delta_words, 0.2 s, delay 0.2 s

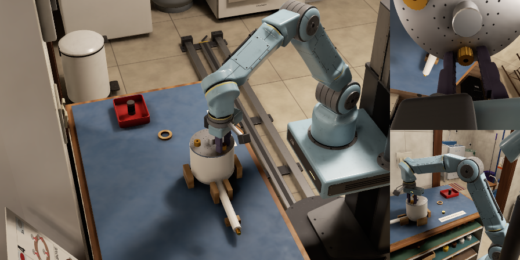R 34 1137 1343, 0 100 0, 60 0 80, 26. Camera 2172, -2 62 78, 100 3 0

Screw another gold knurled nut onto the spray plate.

R right 10 near 2 ccw 50
